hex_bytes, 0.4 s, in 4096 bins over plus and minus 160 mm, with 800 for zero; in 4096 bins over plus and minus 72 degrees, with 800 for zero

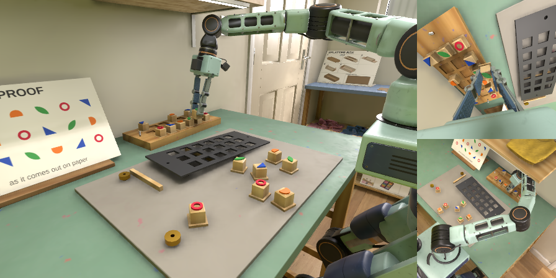R -41 207 855, -20 97 -17, 66 0 -75, 25. Base. Camera 301, 0 36 93, 100 0 0

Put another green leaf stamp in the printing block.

82A5BB7F18E87FDB5AE64800800800
